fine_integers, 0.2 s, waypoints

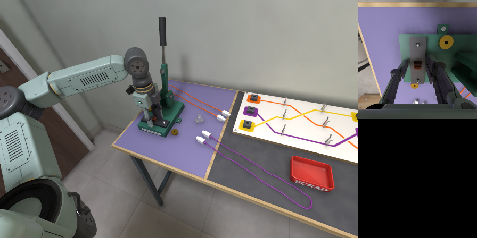R 650 -61 853, 0 0 -100, 97 -26 0, 44. Camera 203 -301 1328, 67 21 -71, 18 -98 -11
64956,-6110,85281,-24877,-19158,-46,4390

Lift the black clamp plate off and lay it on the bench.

64975,-6109,85281,-24883,-19144,-51,389
